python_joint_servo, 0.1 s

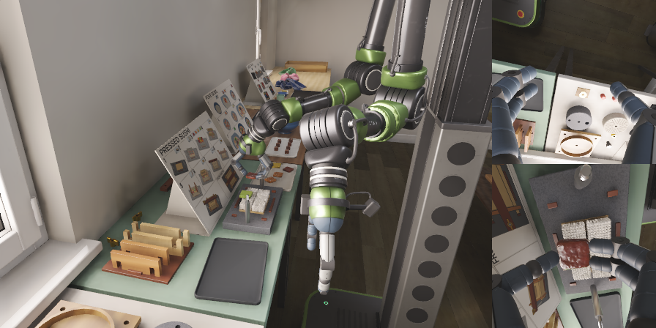R joints -38 2 80 -33 -54 -125, 450 9 893, 0 -1 -100, -100 6 0, 32, tips 0 -25 129, 12 24 130, -12 25 130. L joints 63 -15 116 -24 -69 -142, 196 542 1011, 0 0 -100, -16 99 0, 92, tips 0 55 145, 12 -54 147, -12 -54 146. Torso joints 838. Base. Camera 198 1061 1428, 23 -88 -41, -97 -25 0
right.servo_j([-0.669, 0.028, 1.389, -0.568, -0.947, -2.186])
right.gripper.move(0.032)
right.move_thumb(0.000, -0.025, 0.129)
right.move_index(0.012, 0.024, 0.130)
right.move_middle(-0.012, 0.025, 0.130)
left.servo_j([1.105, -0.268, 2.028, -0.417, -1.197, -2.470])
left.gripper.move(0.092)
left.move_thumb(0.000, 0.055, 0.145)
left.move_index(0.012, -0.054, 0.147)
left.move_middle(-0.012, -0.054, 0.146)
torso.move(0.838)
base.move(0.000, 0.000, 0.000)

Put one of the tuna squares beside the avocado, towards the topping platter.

right.servo_j([-0.659, 0.050, 1.258, -0.569, -0.802, -2.200])
right.gripper.move(0.017)
right.move_thumb(0.000, -0.020, 0.127)
right.move_index(0.012, 0.021, 0.129)
right.move_middle(-0.012, 0.020, 0.129)
left.servo_j([1.106, -0.268, 2.028, -0.417, -1.196, -2.470])
left.move_index(0.012, -0.053, 0.147)
left.move_middle(-0.012, -0.053, 0.146)
